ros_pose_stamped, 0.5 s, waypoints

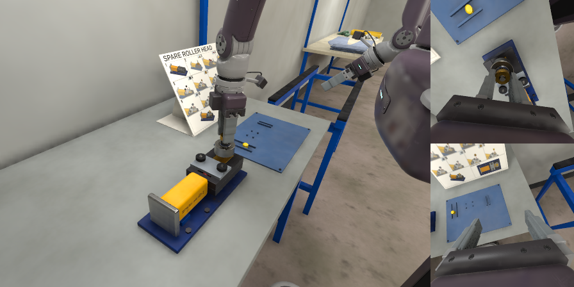R 277 -412 204, 68 -7 -73, -11 -99 -1, 94. L 435 19 135, 0 0 -100, -78 63 0, 31. Base. Camera 175 482 448, 45 -71 -54, -83 -56 6
right_pose: {position: {x: 0.2772, y: -0.4123, z: 0.2038}, orientation: {x: 0.929, y: -0.054, z: 0.366, w: 0.017}}
right_gripper: {position: 0.0940}
left_pose: {position: {x: 0.4350, y: 0.0187, z: 0.1350}, orientation: {x: 0.432, y: -0.902, z: 0.002, w: 0.000}}
left_gripper: {position: 0.0310}
base: {forward: 0.0000, left: 0.0000, turn_left: 0.000}

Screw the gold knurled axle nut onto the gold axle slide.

right_pose: {position: {x: 0.2772, y: -0.4125, z: 0.2037}, orientation: {x: 0.929, y: -0.054, z: 0.366, w: 0.017}}
left_pose: {position: {x: 0.4345, y: 0.0181, z: 0.1351}, orientation: {x: -0.093, y: -0.996, z: 0.002, w: 0.000}}
left_gripper: {position: 0.0213}
base: {forward: 0.0000, left: -0.0001, turn_left: 0.000}
